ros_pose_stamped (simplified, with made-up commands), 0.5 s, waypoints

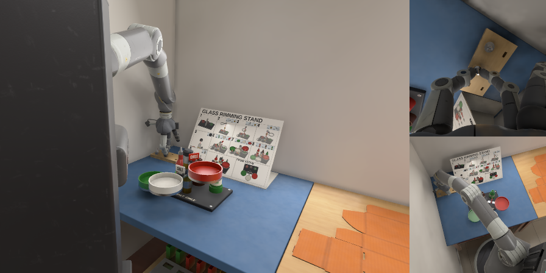R 733 -278 52, 7 -3 -100, 92 -39 7, 7, tips 0 -16 176, 30 121 160, 0 14 178, -30 125 157. Base. Camera -484 -129 499, 92 -26 -29, -26 -96 5
pose: {position: {x: 0.7329, y: -0.2775, z: 0.0516}, orientation: {x: 0.833, y: 0.553, z: 0.018, w: 0.031}}
gripper: {position: 0.0065}
thumb: {thumb_x: 0.0000, thumb_y: -0.0160, thumb_z: 0.1760}
index: {index_x: 0.0303, index_y: 0.1213, index_z: 0.1601}
middle: {middle_x: 0.0000, middle_y: 0.0138, middle_z: 0.1781}
ring: {ring_x: -0.0303, ring_y: 0.1246, ring_z: 0.1570}
base: {forward: 0.0000, left: 0.0000, turn_left: 0.000}

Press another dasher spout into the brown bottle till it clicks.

pose: {position: {x: 0.7330, y: -0.2776, z: 0.0550}, orientation: {x: 0.833, y: 0.552, z: 0.020, w: 0.030}}
gripper: {position: 0.0000}
thumb: {thumb_x: 0.0000, thumb_y: -0.0074, thumb_z: 0.1726}
index: {index_x: 0.0303, index_y: 0.1167, index_z: 0.1635}
middle: {middle_x: 0.0000, middle_y: 0.0008, middle_z: 0.1729}
ring: {ring_x: -0.0303, ring_y: 0.1175, ring_z: 0.1631}
base: {forward: -0.0001, left: 0.0000, turn_left: -0.001}
